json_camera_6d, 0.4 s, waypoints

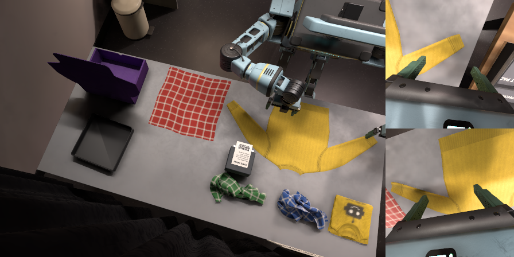R 414 -88 1285, 4 30 95, 96 27 -12, 110. L 854 50 1227, 4 30 95, 96 27 -12, 110. Base. Camera 2142, -4 -30 -95
{"right": {"position": [0.414, -0.088, 1.285], "rotation": [0.291, -0.915, 0.278, 0.956, 0.266, -0.125], "gripper": 0.110}, "left": {"position": [0.854, 0.050, 1.227], "rotation": [0.290, -0.916, 0.278, 0.956, 0.266, -0.124], "gripper": 0.110}, "base": [0.000, 0.000, 0.000]}

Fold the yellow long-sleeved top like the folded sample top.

{"right": {"position": [0.413, -0.087, 1.285], "rotation": [0.291, -0.916, 0.276, 0.956, 0.266, -0.125], "gripper": 0.110}, "left": {"position": [0.854, 0.050, 1.227], "rotation": [0.290, -0.916, 0.276, 0.956, 0.265, -0.124], "gripper": 0.110}, "base": [0.017, 0.000, 0.000]}
